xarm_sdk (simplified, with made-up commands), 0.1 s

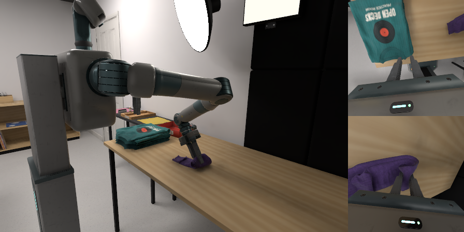R 531 -215 32, 1 -56 -83, 2 -83 56, 22. L 423 240 248, 0 1 -100, 0 -100 -1, 30. Base. Camera -214 -867 512, 64 74 -22, 76 -65 0
right.set_servo_cartesian([531.4, -215.3, 32.3, 146.2, 0.0, 1.4])
right.set_gripper_position(148)
left.set_servo_cartesian([423.2, 240.0, 247.7, -179.6, -0.2, 0.0])
left.set_gripper_position(196)
base.move(0.0, 0.0, 0.0)

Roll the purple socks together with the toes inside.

right.set_servo_cartesian([530.6, -212.7, 35.4, 134.6, -0.2, 2.4])
right.set_gripper_position(144)
left.set_servo_cartesian([423.2, 240.0, 247.6, -179.7, -0.2, 0.0])
